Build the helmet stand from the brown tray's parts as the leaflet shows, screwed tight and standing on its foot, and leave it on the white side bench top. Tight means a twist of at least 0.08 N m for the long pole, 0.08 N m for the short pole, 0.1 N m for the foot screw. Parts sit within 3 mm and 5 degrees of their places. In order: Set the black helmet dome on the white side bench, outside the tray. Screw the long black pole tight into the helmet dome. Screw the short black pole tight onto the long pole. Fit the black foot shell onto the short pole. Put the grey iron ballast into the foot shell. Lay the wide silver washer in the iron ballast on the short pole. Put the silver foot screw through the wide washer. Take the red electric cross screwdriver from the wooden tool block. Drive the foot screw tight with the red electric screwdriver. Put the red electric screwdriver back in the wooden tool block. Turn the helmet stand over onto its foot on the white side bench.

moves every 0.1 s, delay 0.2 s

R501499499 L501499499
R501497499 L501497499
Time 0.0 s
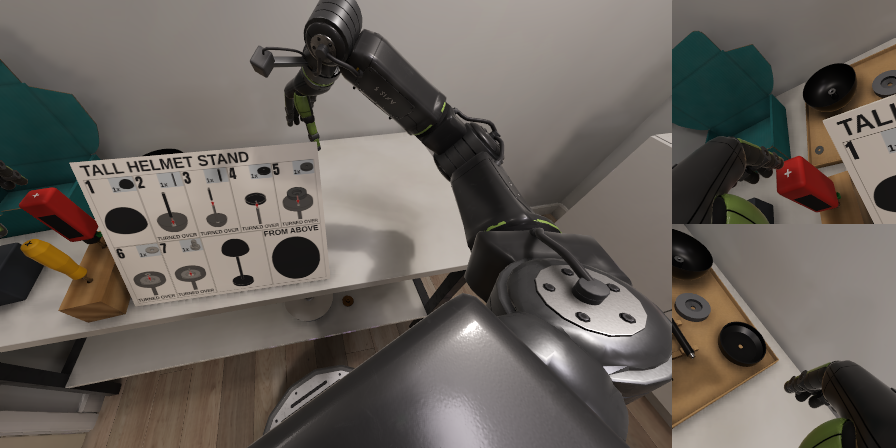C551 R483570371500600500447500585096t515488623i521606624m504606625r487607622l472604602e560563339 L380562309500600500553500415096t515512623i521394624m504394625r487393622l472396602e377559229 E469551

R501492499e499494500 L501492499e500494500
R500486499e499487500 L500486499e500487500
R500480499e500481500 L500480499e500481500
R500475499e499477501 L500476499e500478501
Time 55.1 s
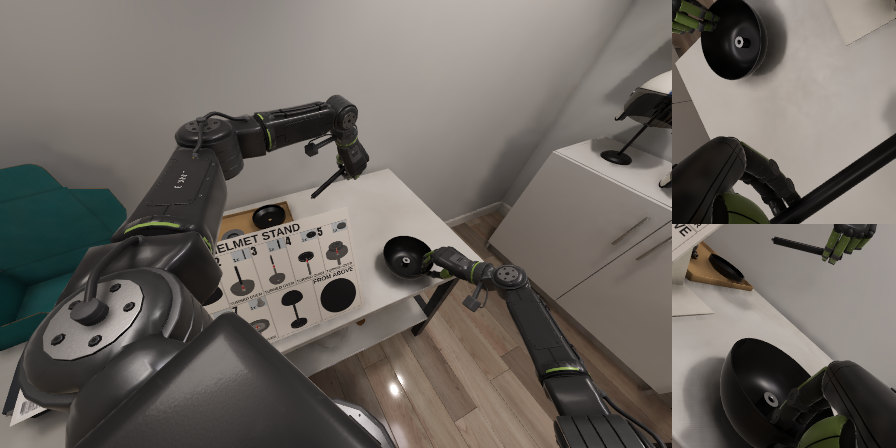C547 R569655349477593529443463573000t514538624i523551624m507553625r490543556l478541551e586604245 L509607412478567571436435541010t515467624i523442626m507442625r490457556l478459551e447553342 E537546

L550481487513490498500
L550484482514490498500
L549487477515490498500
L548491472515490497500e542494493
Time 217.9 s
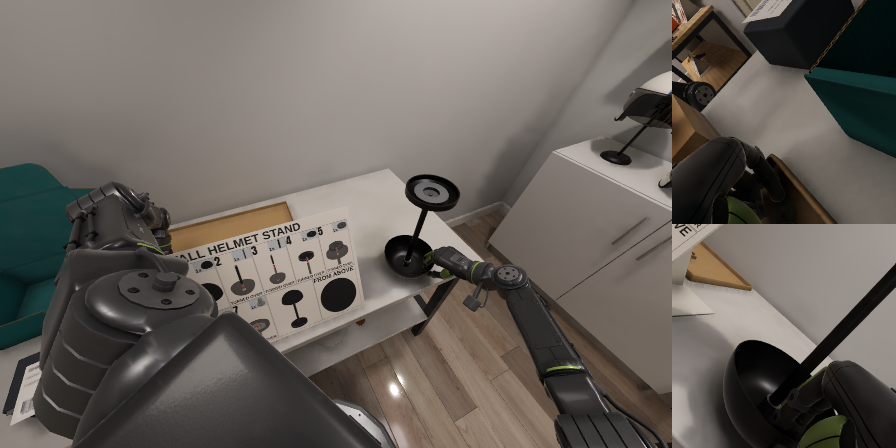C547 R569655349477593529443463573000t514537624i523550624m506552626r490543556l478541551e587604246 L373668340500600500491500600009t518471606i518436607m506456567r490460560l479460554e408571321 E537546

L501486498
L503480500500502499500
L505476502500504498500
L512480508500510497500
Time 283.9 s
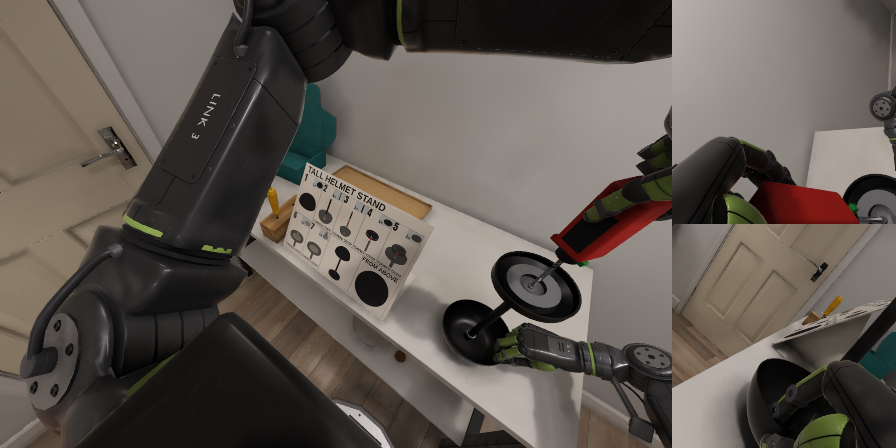C547 R598655291466593516416462540000t522542624i527557626m506549624r490543556l478542551e607604211 L582546299500595533401504488036t516481625i524429626m506431625r490457556l478458550e493506321 E537546

L499504500500500502500
L500503501500496502500
L501503502500493501500
L501502503500492501500
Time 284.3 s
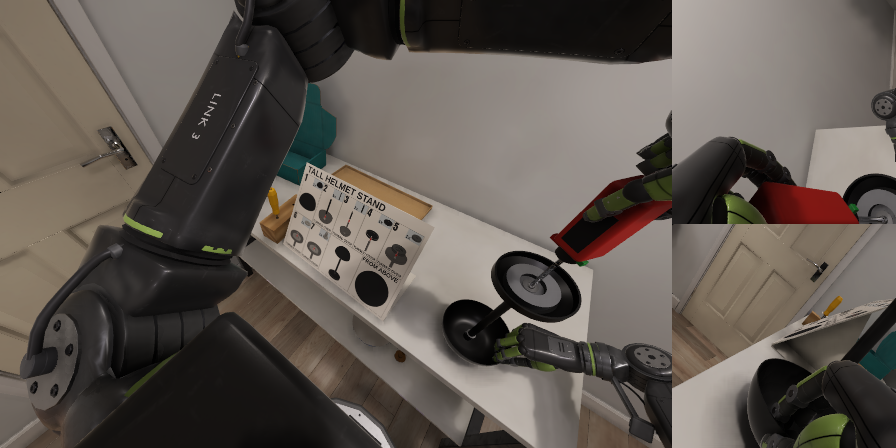C547 R598655291466593516416463540000t521542624i526557626m506549624r490543556l478542551e607604211 L583546299499594533401504486036t515481625i524429626m506431625r490457556l478458550e493506320 E537546

L500502503499493501500
L500501503499493501500
L500500502500496501500
L500499502500499501500t496465488i499513496m500513495
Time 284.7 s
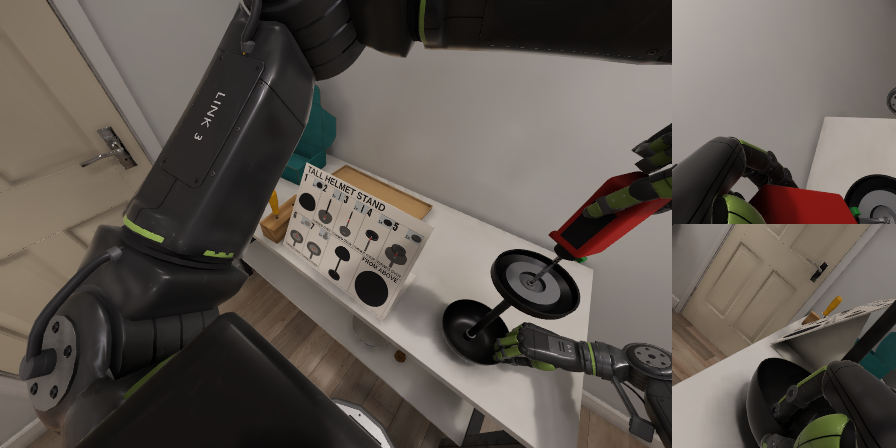C547 R598655291466593516416462540000t521542624i526557626m506550624r490543556l478542551e607604211 L583546300495595532404504473036t512482625i525431626m506431625r489457556l478458550e495505317 E537546

hold
L498498500
hold
Lt498465489m499513496
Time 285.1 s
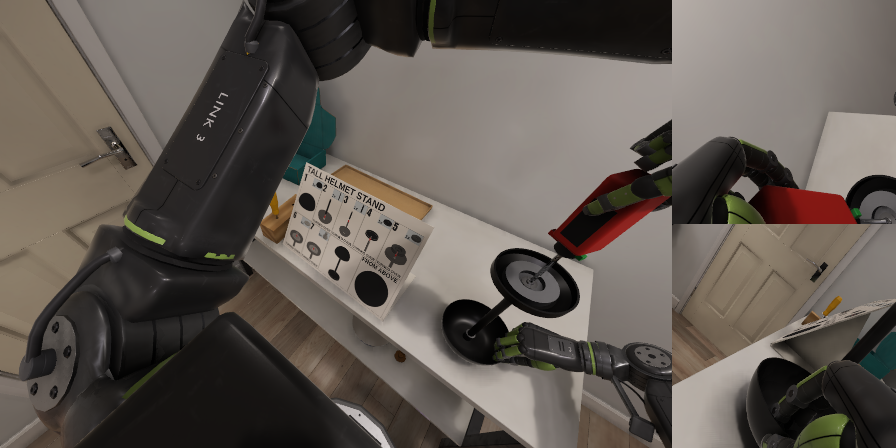C547 R598655291466593516416462540000t521542624i526557626m506550624r490543556l478542551e607604210 L584546301493595532405504470036t511482624i525432625m507431625r489457556l478458550e496504316 E537546

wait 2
Rt495520491i496486495m500499500 Lt499464489i498513497
Rt496506498i499496499m500499500
Rt500499500i500501500m500501500 Lt500464488
Rt499497500i500503500m500504500
Rt498495500i500506500m500506500 Lt501464488
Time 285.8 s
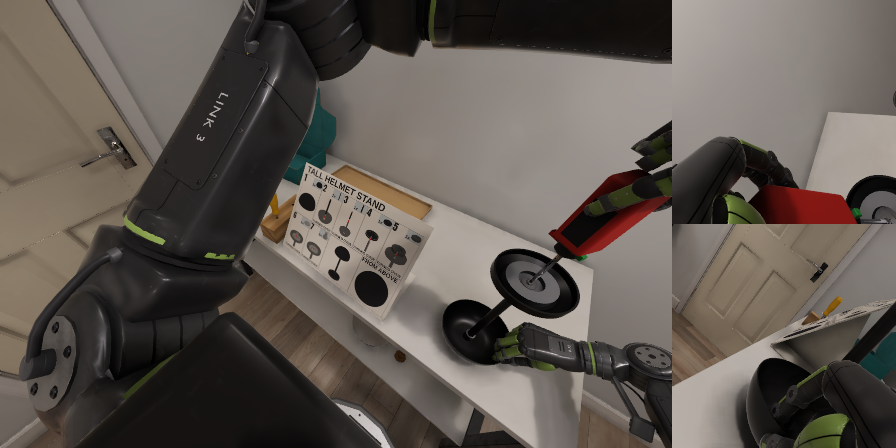C547 R598655291466593516416462539000t522541624i526558627m507550624r490543556l478542551e607604210 L584546301494595532405504470036t511482625i525431625m506431625r489457556l478458550e496504316 E537546

Rt495487499i500511499m500513500r500500503l500500503 L498499500500500501500
Rt494488500i498509499m500511501r500499504l501498505 Lt502465489i497514496
Rt496493500i498502499r500498507l501497506
Rt498498500l500499503
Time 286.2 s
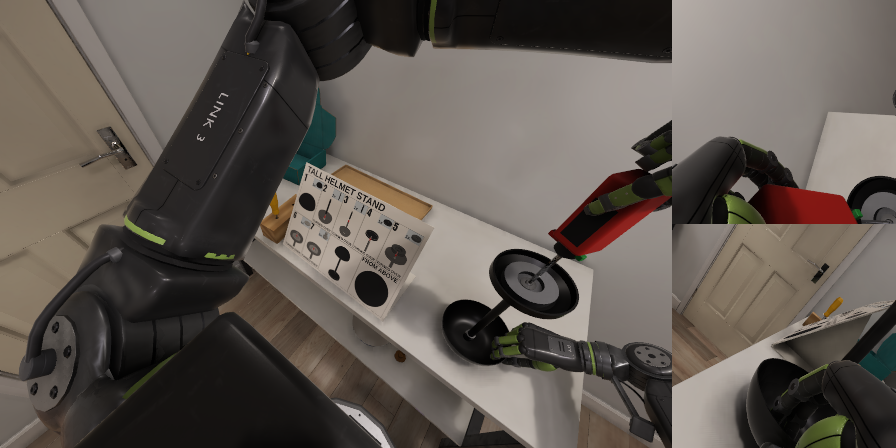C547 R598655291466593516416462539016t519532624i526566626m507560624r490543558l478542553e607604211 L584546301493594532405503470036t511482624i525431626m506430625r489457556l478458550e496504316 E537546

Rt499500500i499497500m500501500r500500503l500500502 Lt503464489
Rm500501500r500500502l500500502
Ri500499500r500500502l501499502
Lt504464489
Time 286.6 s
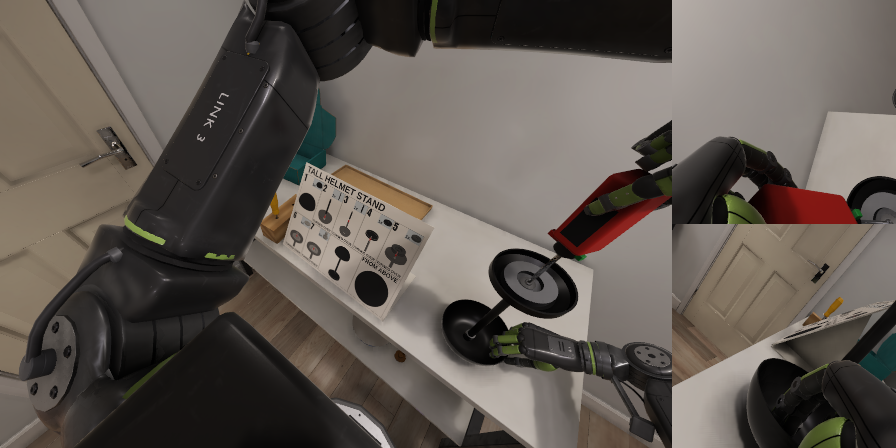C547 R598655291466593516416462539023t516528624i524566626m507565625r490541564l478540557e607604211 L584546301493594532405503470036t512482625i524431626m506430625r490457556l478458550e496504316 E537546

Rr500499501
hold
hold
hold
R498499500
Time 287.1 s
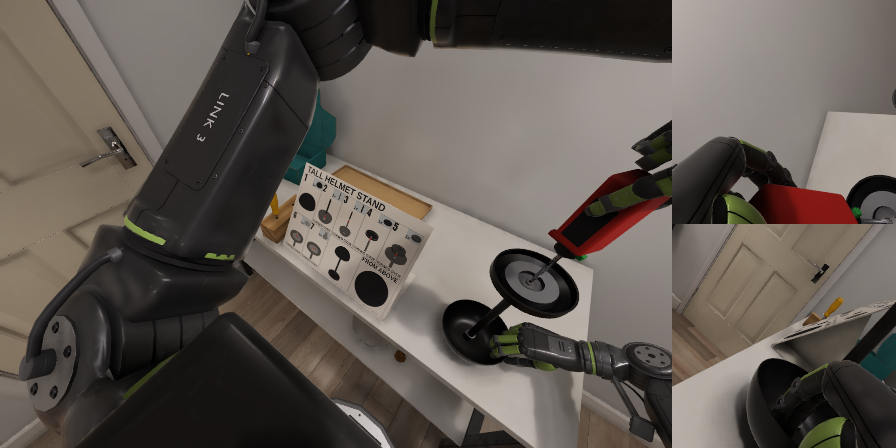C547 R598655291466593516416462539023t515528624i524565626m507565625r490540566l479539559e607604211 L584546301493594532405503470036t513482625i524431626m506430625r490457556l478458550e496504316 E537546

R497499501
Lt504464488i498515495
R498498500
hold
hold
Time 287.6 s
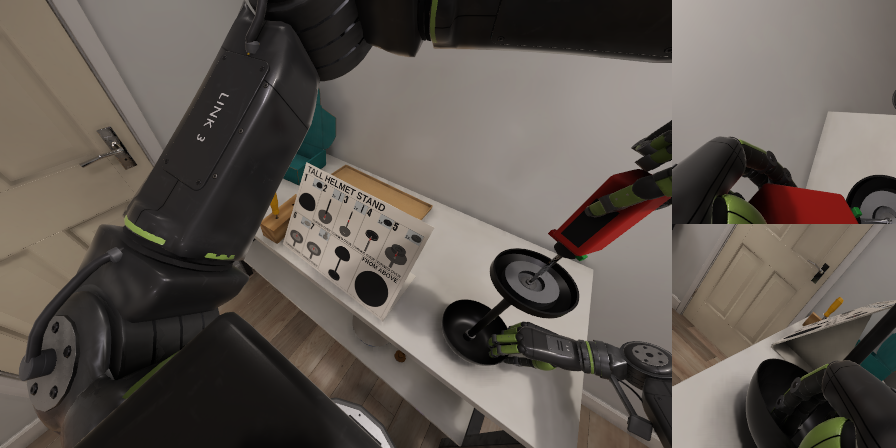C547 R598655291466593516416462539023t515528624i524565626m507565625r490540566l479539559e607604211 L584546301493594532405503470036t513481625i524431625m506430625r490457556l478458550e496504316 E537546

R500497499t500499500i500501500m500501500 Lt504465489i498516496m499514495
R502490498t500497500i500504500m500504500
R504481497499500498500
R505475496497500494500
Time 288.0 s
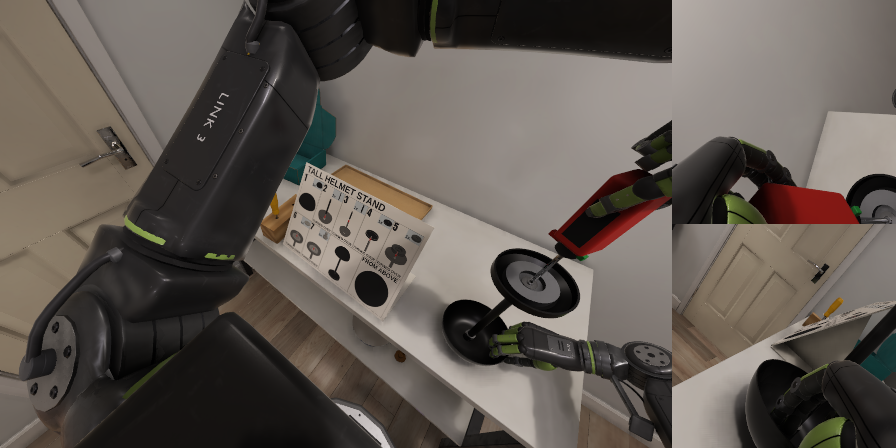C547 R598654291466593516416462539024t515527624i524566626m507566625r490540566l479539559e607604211 L584546301493594532405503470036t514481625i524430625m506430625r490457556l478458550e496504316 E537546

R504474494495500489500
R502475491494499486500 L498496499
R501477487494499486500 L498494500
R501481474496497492500 L498490500
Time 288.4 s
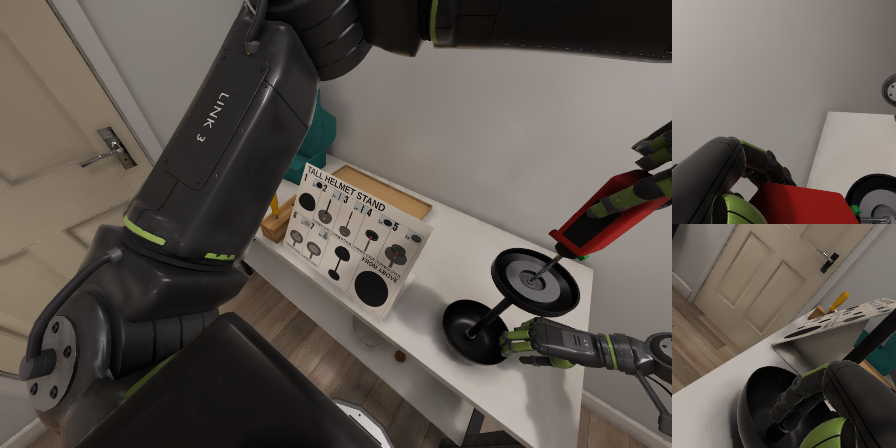C547 R601645289477597511412474541029t515525624i524569626m507569625r490540566l479539559e611600207 L584546301493594532405503470036t515481625i524430626m505430625r490457556l478458550e496504316 E537546

R501487461499495500500 L498487499
R500491452501494505500 L498479499
R499492449501494506500e503487460 L497473500e497491493
R499492449501494506500 L488474508500499500500e489491498
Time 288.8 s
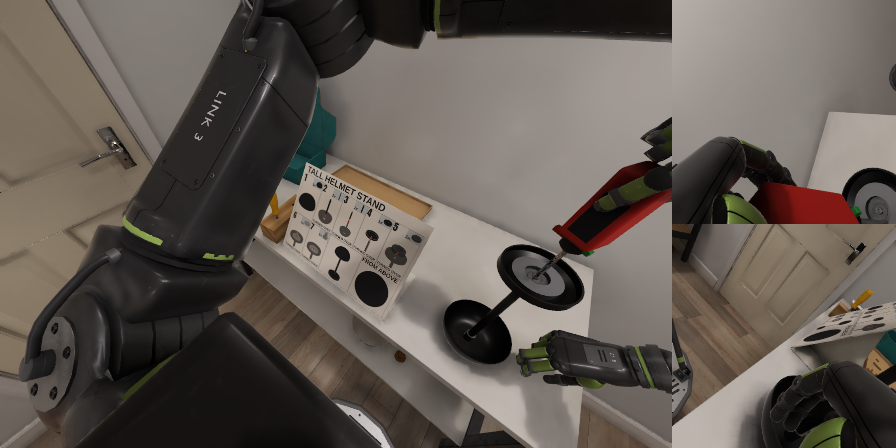C547 R602638276484599506408483537029t515525624i524569626m507569625r490540566l479539559e615595197 L584542301493595532405503470036t515481625i524430626m505430625r490457556l478458550e496504315 E537546

R499493450502493506500 L477480517500497500500
R499493450502493507500 L465489527500496500500
R499492450501493507500 L458495533500495500500
R500492451501494507500 L456499535500495500500e460504521
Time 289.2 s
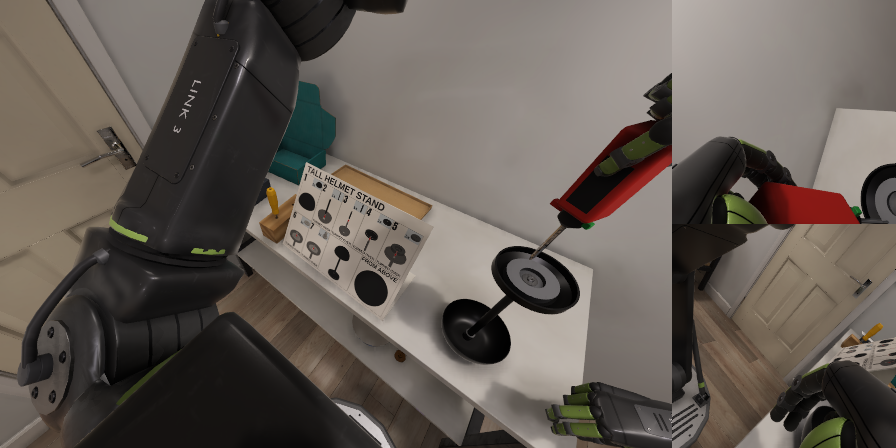C547 R602636255475597507407474527030t515525624i524569626m507569625r490540566l479539559e615589180 L578533306492595532405502468036t515481625i524430626m505430625r490457556l478458550e491500316 E537546

R500493452501494506500 L456499534500495500500e459505518
R500494459501495505500 L456499533500495500500e459508516
R499496468501496504500 L457500533500495501500e460510514
R499497483 L457499534500495501500e460511512
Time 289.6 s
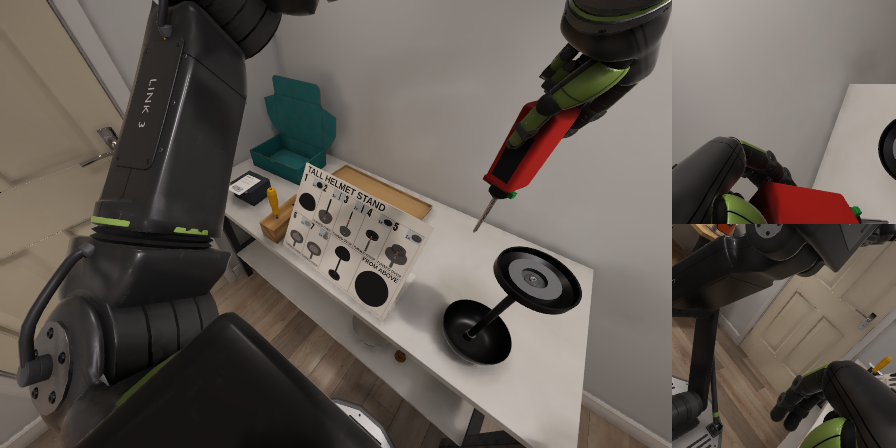C547 R602633233466594507408465519030t515525624i524569626m507569625r490540566l479539559e614578165 L560533321490595531408503461036t515481625i524430626m505430625r490457556l478458550e474502325 E537546

R499498495500499501500 L457499534500495500500e460513510
L456499535500495500500e460515508
L456499534500495500500e462515506
L456499533500495500500e463516504
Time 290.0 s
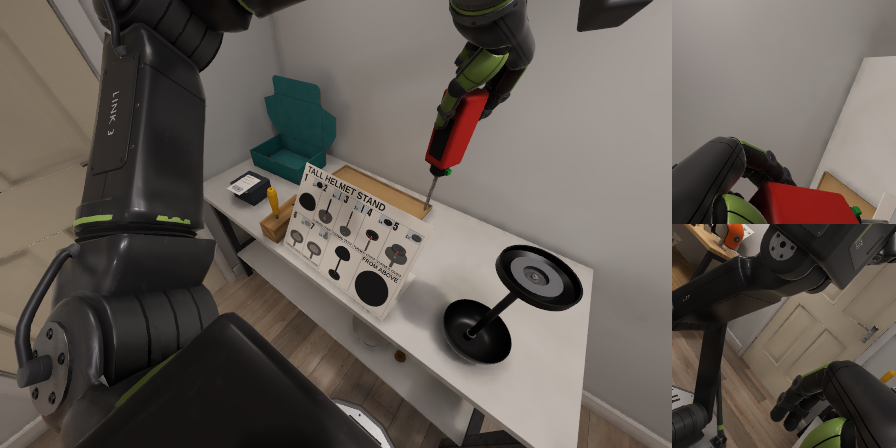C547 R602632228463593507409462516030t515525624i524569626m507569625r490540566l479539559e614572161 L541534336488595530411503455036t515481625i524430626m505430625r490457556l478458550e456507330 E537546

L456500534500495500500e464518502
L457502535500495501500e467519500
L458503535500495501500e469519499
L459506535500494500500e471520498
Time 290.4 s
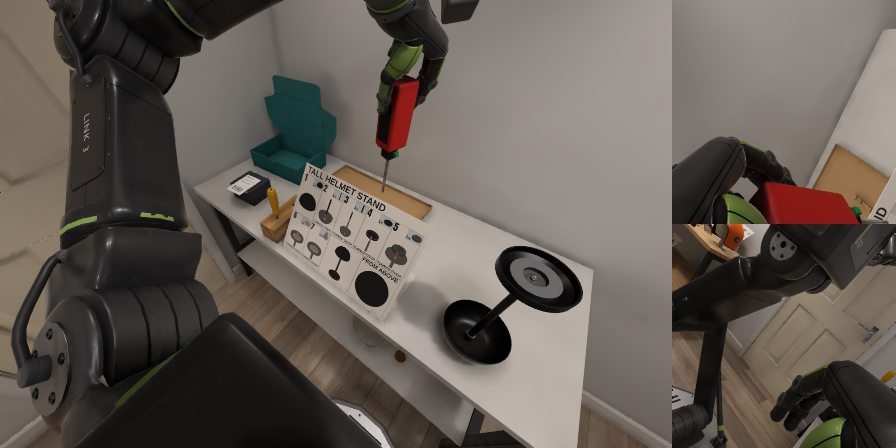C547 R603632227463593507409462516030t515525624i524569626m507569625r490540566l479539559e614573161 L523535351486595529415503448036t515481625i524430626m505430625r490457556l478458550e440515332 E537546

L460508535500494500500e472520497
L461509535501495500500e475520496
L461510536501495500500e477520496
L462513536500495500500e479519495
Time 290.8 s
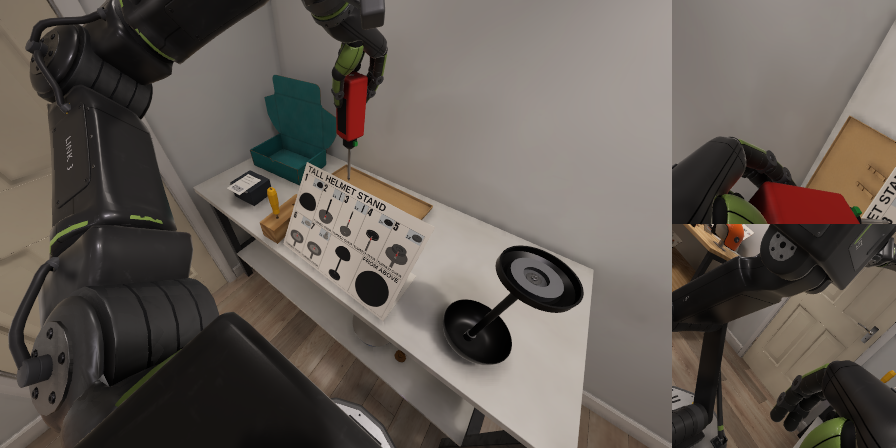C547 R603632227463593507409462516030t515525624i524569626m507569625r490540566l479539559e614573161 L506538366483595527419503441036t515481625i524430626m505430625r490457556l478458550e427524331 E537546

L462514536500495500500
L462514536501495500500
L463514536501495500500
L463514536500495500500
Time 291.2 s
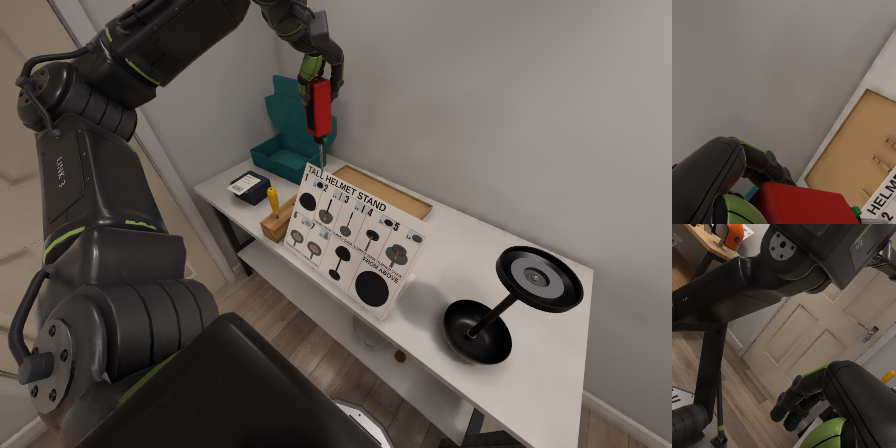C547 R603632227463593507409462516030t515525624i524569626m507569625r490540566l479539559e614573161 L489545382481595526424503436036t515481625i524430626m505430625r490457556l478458550e418532329 E537546

L463515535500495500500
L464517535501495500500
L466521534501495500500
L471528531501495500500e495506497
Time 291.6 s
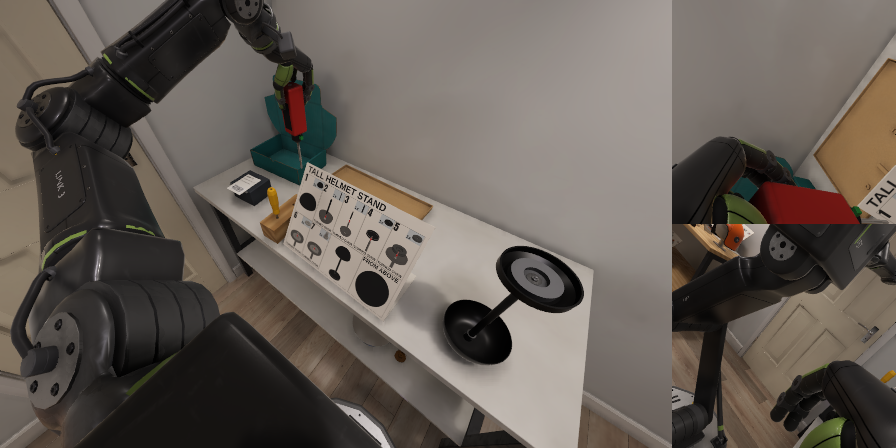C547 R603632227463593507409462516030t515525624i524569626m507569625r490540566l479539559e614573161 L473552398479595524429503430036t515481625i524430626m505430625r490457556l478458550e413538327 E537546

L477536528501496501500
L485542522501497500500
L492547516500497500500
L496549513500497500500
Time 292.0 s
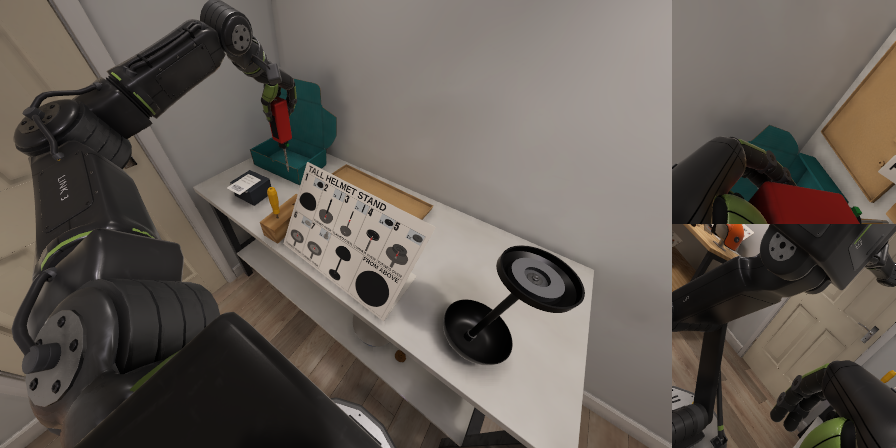C547 R603632227463593507409462516030t515525624i524569626m507569625r490540566l479539559e615573160 L462566411477594524433503426036t515481625i524430626m505430625r490457556l478458550e411541326 E537546

L498546511501497500500
L499539506
L501530503
L501523500500500499500
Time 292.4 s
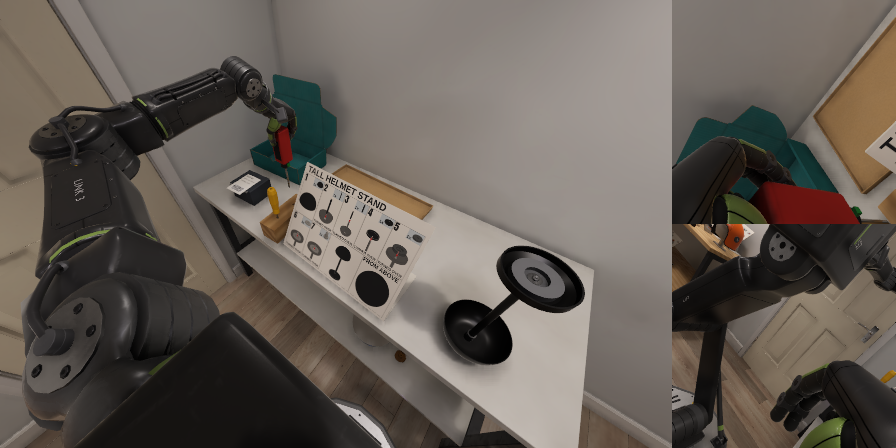C547 R603632227463593507409462516030t515525624i524569626m507569625r490540566l479539559e615573160 L460587417476594522437502423036t515481625i524430626m505430625r490457556l478458550e411546327 E537546

L501518499
L500509498
L500502498
hold
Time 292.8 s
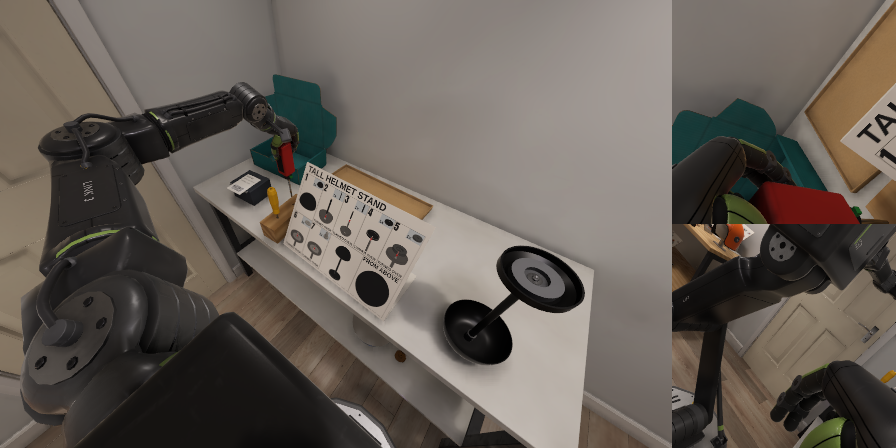C547 R603632227463593507409462516030t515525624i524569626m507569625r490540566l479539559e615573160 L460598418476595522437502422036t515481625i524430626m505430625r490457556l478458550e412548327 E537546

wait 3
R501500498 L501497498i497518495m500514495
L502496497
R501500497 L502496498
R500500498
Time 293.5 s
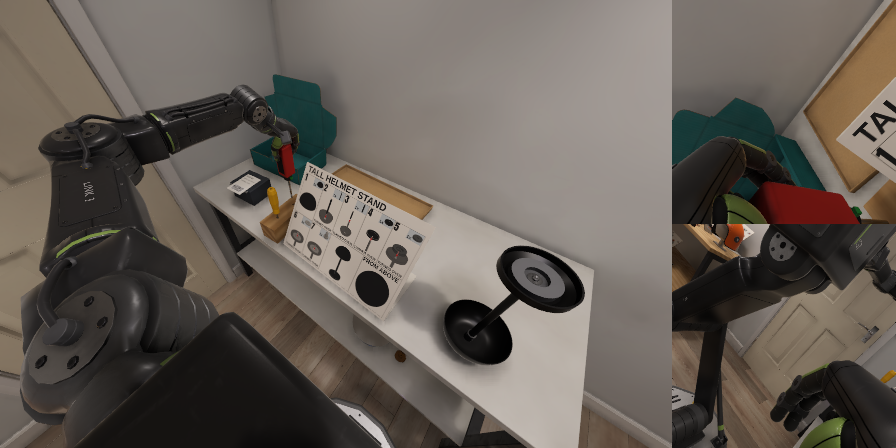C547 R603632227463593507409462516030t515525624i524569626m507569625r490540566l479539559e615573160 L460598418477595522437503423036t515481625i524430626m506430625r490457556l478458550e412549327 E537546

hold
hold
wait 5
L501500496
L502503493
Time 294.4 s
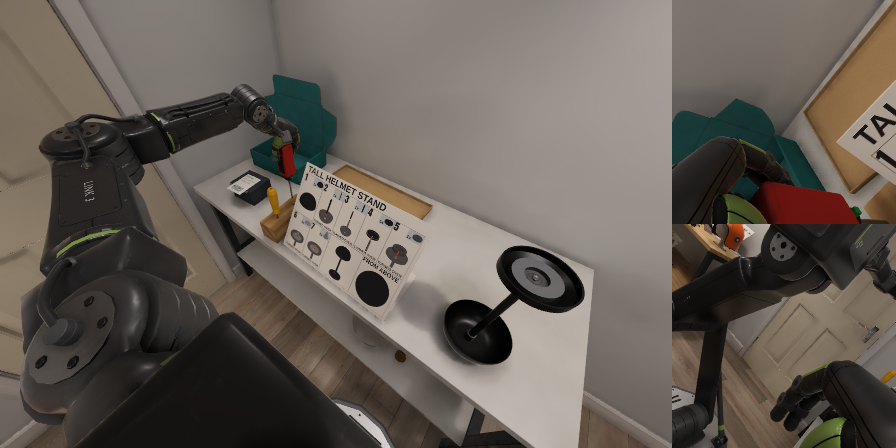C547 R603632227463593507409462516030t515525624i524569626m507569625r490540566l479539559e615573160 L460598418477595522437503423036t515481625i523430626m506430625r490457556l478458550e412549328 E537546

L502505492
L502505493
L501504495
L500503498
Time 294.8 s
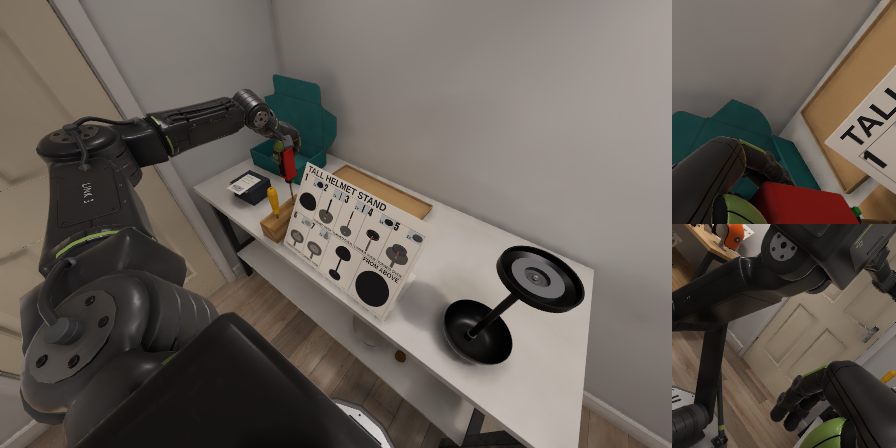C547 R603632227463593507409462516030t515525624i524569626m507569625r490540566l479539559e615573160 L461600416477595523437503423036t515481625i523430626m506430625r490457556l478458550e411549327 E537546

L500502499
L500502499
L500502498
L500502498
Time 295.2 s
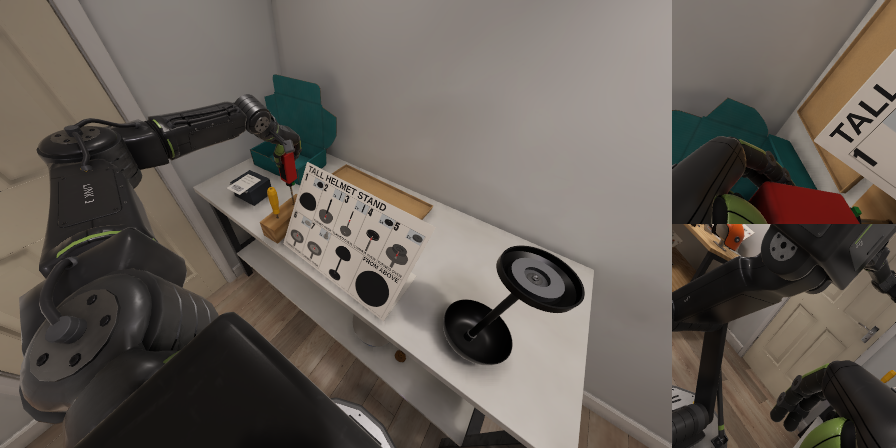C547 R603632227463593507409462516030t515525624i524569626m507569625r490540566l479539559e615573160 L461602416476595522437503423036t515481625i523430626m506430625r490457556l478458550e411550327 E537546

L500501498
L500499499
hold
hold
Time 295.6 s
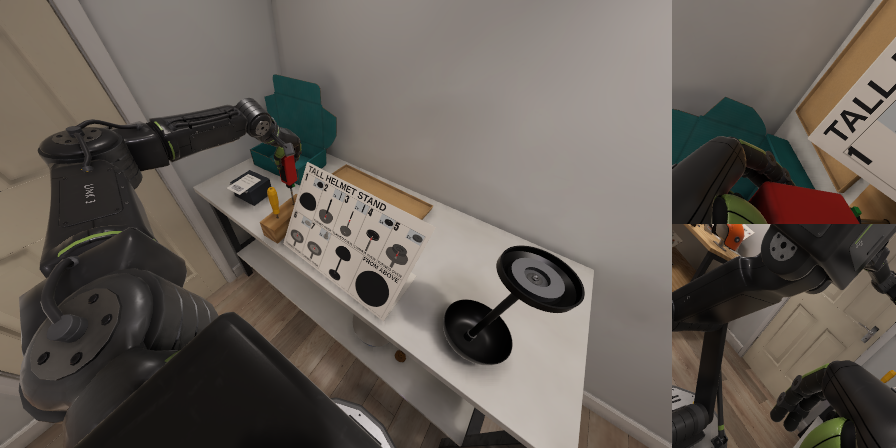C547 R603632227463593507409462516030t515525624i524569626m507569625r490540566l479539559e615573160 L461604415477595523437503422036t515481625i523430626m506430625r490457556l478458550e411550327 E537546

L500505498
L500512498e502499501
L500516498e503498502
L499520498e503501503
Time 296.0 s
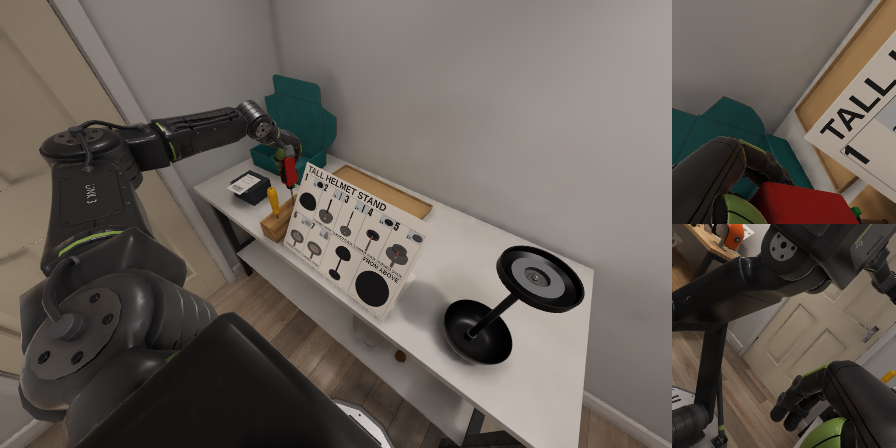C547 R603632227463593507409462516030t515525624i524569626m507569625r490540566l479539559e615573160 L461606416477595523437503423036t515481625i523430626m506430625r490457556l478458550e411550327 E537546

L497528498m500515494
L496531500
L499515501
L499509498
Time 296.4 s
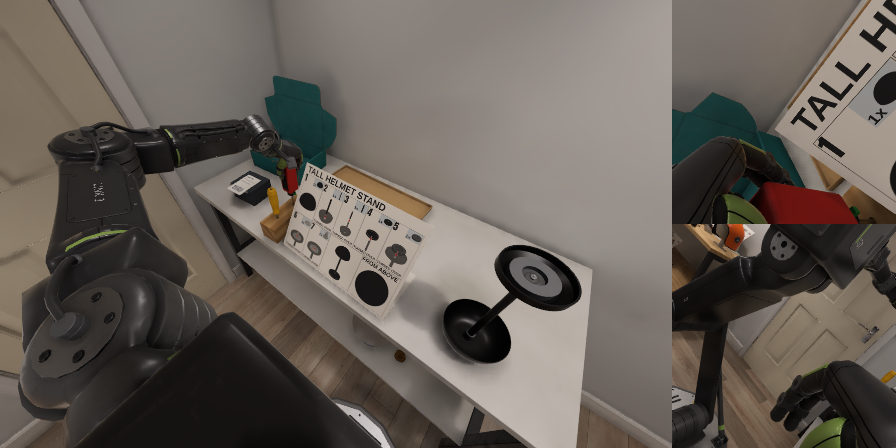C547 R603633227463593507409462516030t515525624i524569626m507569625r490540566l479539559e614573161 L461614416476594523437503422036t515481625i523430626m506431625r490457556l478458550e412551328 E537546

L499506497
L499505497
L499506498
L499506498
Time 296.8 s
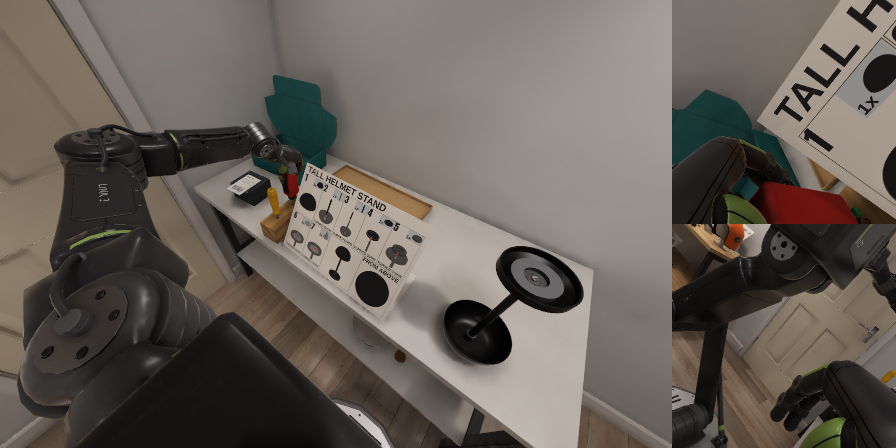C547 R603633227463593507409462516030t515525624i524569626m507569625r490540566l479539559e614573161 L461617416477594523437503423036t515481625i523430626m506430625r490457556l478458550e413552329 E537546

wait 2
Lt501482497i499509498m500508498
Lt501500500i500501500m500501500
Lt500502500i500498500m500498500
Lt500503500i500496500m500496500
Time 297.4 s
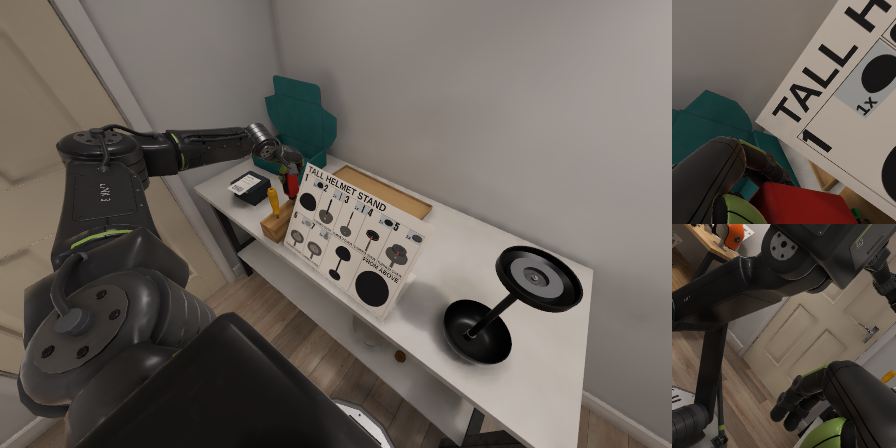C547 R603633227463593507409462516030t515525624i524569626m507569625r490540566l479539559e614573161 L462617416477594524437504423036t515482625i523430626m506430625r490457556l478458550e413552329 E537546

Lt501507499i500489499m500490499r500501502l500501501
Lt501511499i500487499m500487499r500500504l501502505
Lt501506500i500491500m500490500r500501506l500501504
Lt500501500r500500505l501502504
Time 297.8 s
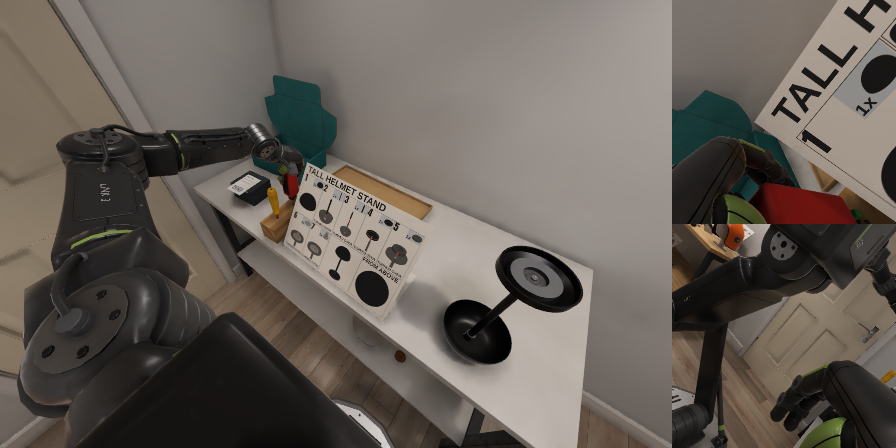C547 R603633227463593507409462516030t515525624i524569626m507569625r490540566l479539559e614573161 L462617416477594524437504423047t514486625i523425626m506425625r490457557l478458551e413552329 E537546

Lr500503504l501501504
Lr500502504l501501504
Lt500499500
hold
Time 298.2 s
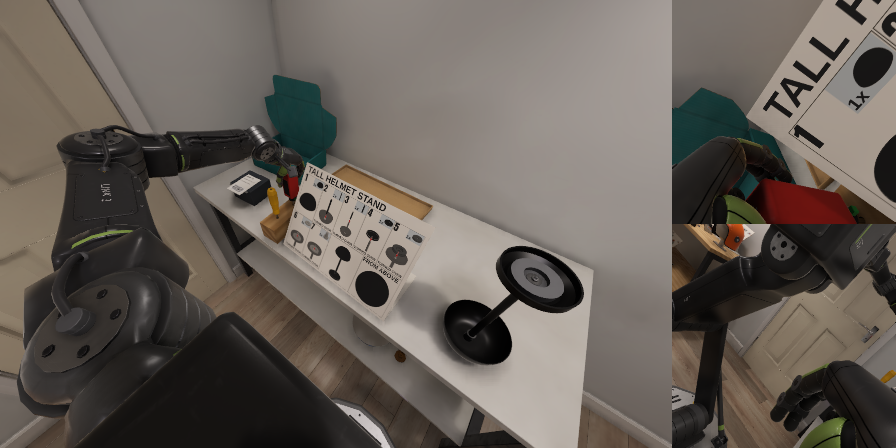C547 R603632227463593507409462516030t515525624i524569626m507569625r490540566l479539559e615573161 L461619416476595523437503423062t515492624i523416626m506415625r490459563l479461557e413552329 E537546

Ll500500501
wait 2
L500486499t500502500i500498500m500498500
L500473499
L500465499m500499500
L499464498t500506500i500495500m500495500
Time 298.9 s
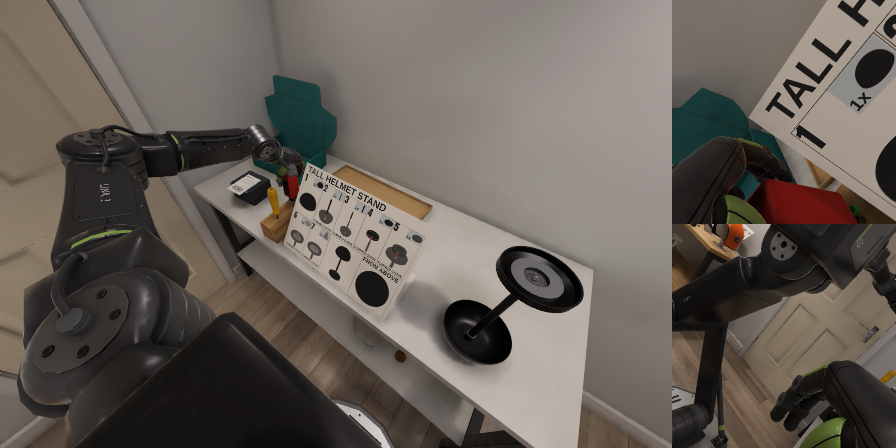C547 R603633227463593507409462516030t515525624i524569626m507569625r490540566l479539559e614573161 L461617416476595523437503422061t515491624i523415626m506415625r490460566l479461560e412552328 E537546

L499463495500503501500t500508500i500492500m500492500
L498467490500507503500
L498478482501512504500
L496490477501516505500
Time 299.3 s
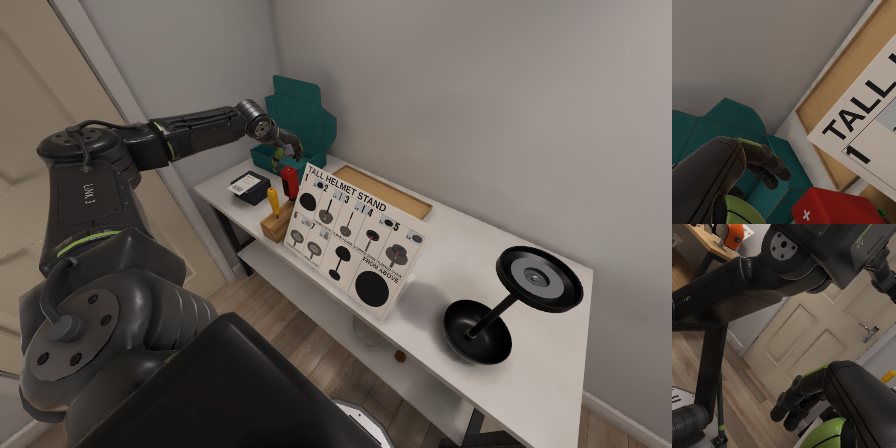C547 R603633227463593507409462516030t515525624i524569626m507569625r490540566l479539559e614573161 L461602415476594523436503424073t515497624i523409626m506409625r490460566l479461560e410550326 E537546

L496497475501518505500
L496499475501518505500
L496500475502518505500
L496499475502518505500
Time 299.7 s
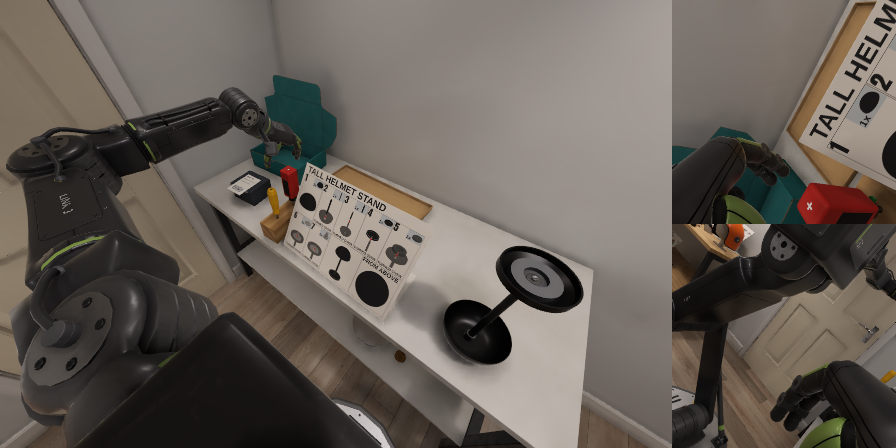C547 R603633227463593507409462516030t515525624i524569626m507569625r490540566l479539559e615573161 L460596407476592530421499439080t515501624i523406626m506406625r490460566l479461560e404551321 E537546

L497499474501519506500
L498500474501518506500
L499500475501518505500
L501500474501518504500e492508486
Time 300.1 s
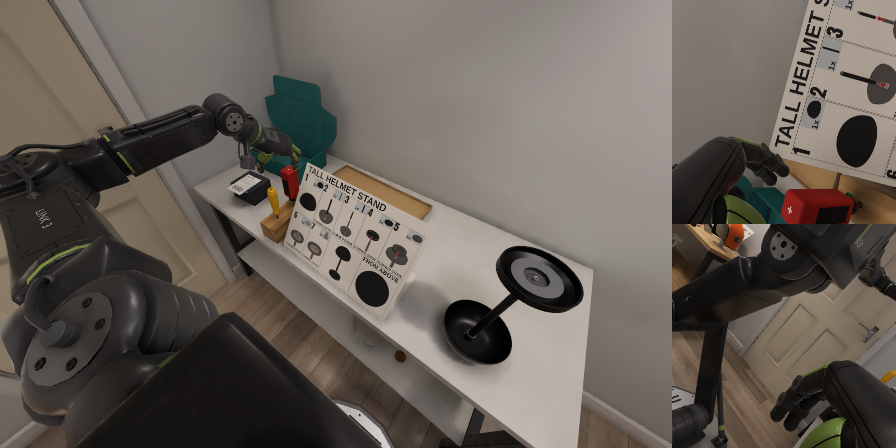C547 R603633227463593507409462516030t515525624i524569626m507569625r490540566l479539559e615573161 L459596397477589539407493463080t515501624i523406626m506406625r490460566l479461560e398554314 E537546

L504499473501518503500e493510488
L507499473501519503500e493508489
L510500473502519503500e495503492
L514500471502518502500e496502493
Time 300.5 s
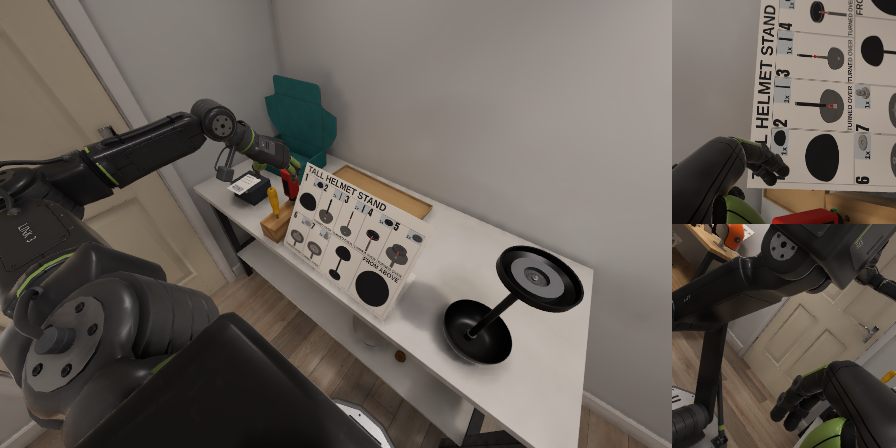C547 R603632227463593507409462516030t515525624i524569626m507569625r490540566l479539559e615573161 L460596386483587546401487489080t515501624i523406626m506406625r490460566l479461560e394557309 E537546

L519500470501518501500e497502495
L523500470501519500500e499502498
L529500469501519499500
L535499469501519498500
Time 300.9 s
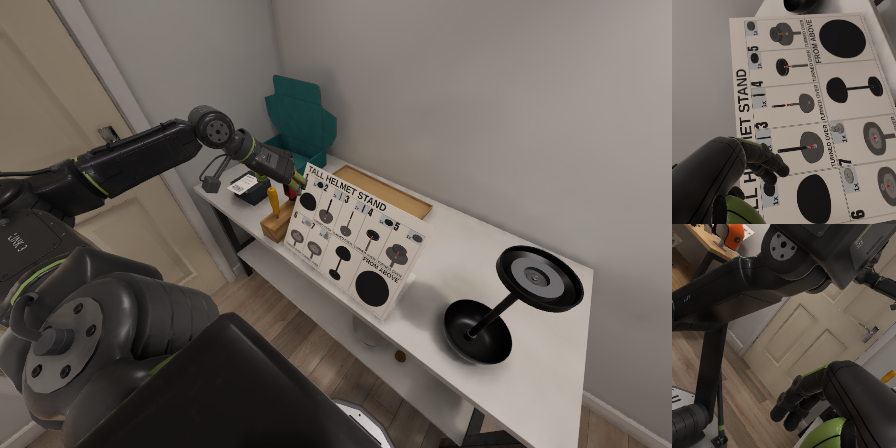C547 R603632227463593507409462516030t515525624i524569626m507569625r490540566l479539559e615573161 L466597374494585552403483516080t515501624i523406626m506406625r490460566l479461560e392558305 E537546

L539500468501519497500
L542500468501518496500
L542501468501517496500
L542502468501517496500
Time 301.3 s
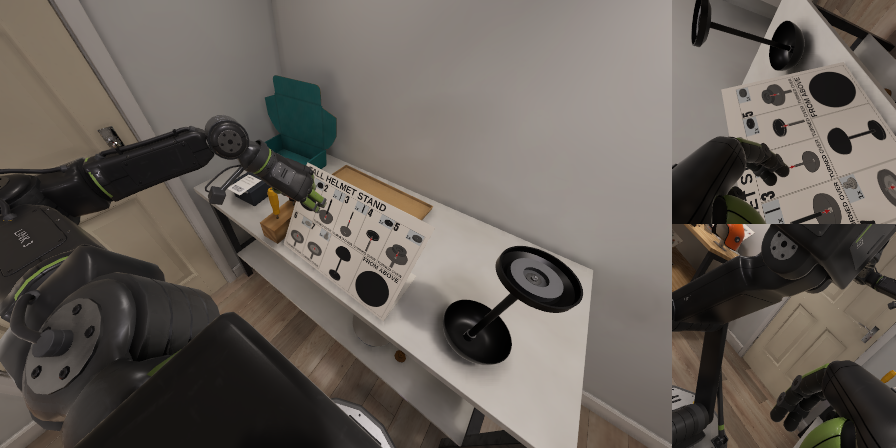C547 R603633227463593507409462516030t515525624i524569626m507569625r490540566l479539559e615573161 L481597361511584553411485542080t515501624i523406626m506406625r490460566l479461560e394557308 E537546

L542502468502517495500
L542503469502516495500
L542505469503515495500
L542507469503514495500
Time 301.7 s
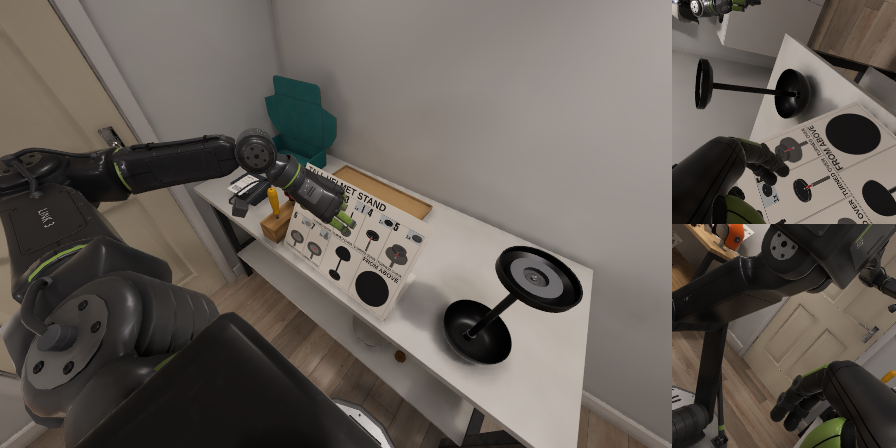C547 R603633227463593507409462516030t515525624i524569626m507569625r490540566l479539559e615573161 L500598348529581550423488563080t515501624i523406626m506406625r490460566l479461560e400553316 E537546

L542508470503513494500e531489526
L543509470503512494500
L542510471504511494500
L542513470504510493500
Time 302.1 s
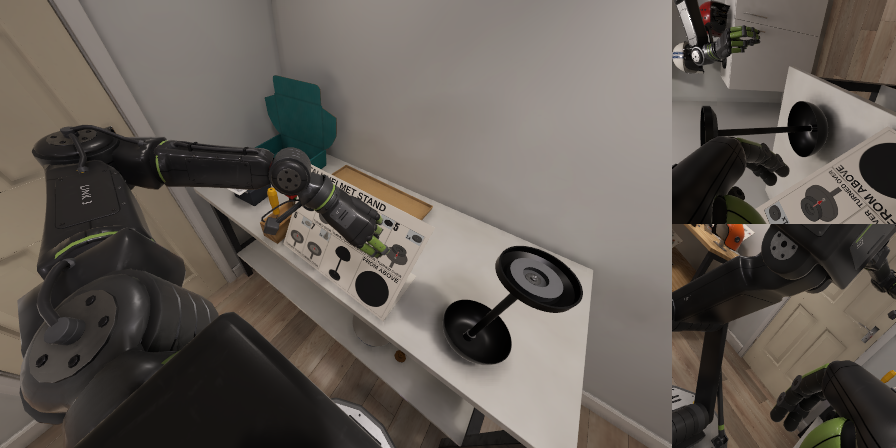C547 R603633227463593507409462516030t515525624i524569626m507569625r490540566l479539559e614573161 L520601334545577546438490577080t515501624i523406626m506406625r490460566l479461560e412549328 E537546

L542513471505509493500
L541514470505509493500
L541514470504509492500
L541514471504508491500
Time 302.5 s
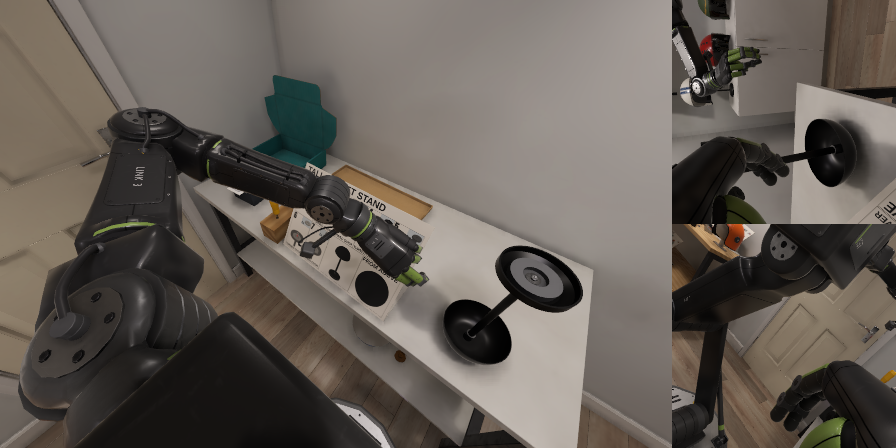C547 R603633227463593507409462516030t515525624i524569626m507569625r490540566l479539559e614573161 L539606322558569543449489585080t515501624i523406626m506406625r490460566l479461560e430548339 E537546

L540513472504505487500
L537512473504501483500
L532510476503497481500
L526508480502495480500
